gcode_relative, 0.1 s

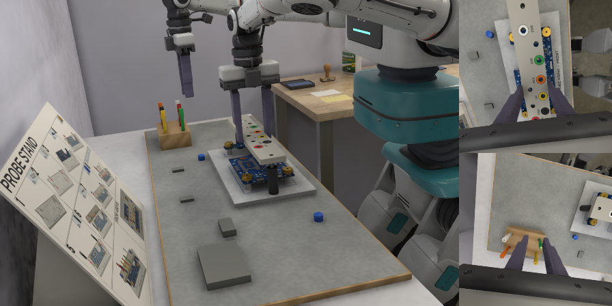R 548 -299 165, 0 0 -100, -17 99 0, 34. L 407 0 112, 0 0 -100, -99 -10 0, 56. Base. Camera 550 1031 461, -7 -93 -35, -99 11 -9

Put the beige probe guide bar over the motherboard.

T2 G91 G1 X0.0 Y0.1 Z-2.4 A0.0 B0.0 C0.0 S45.7
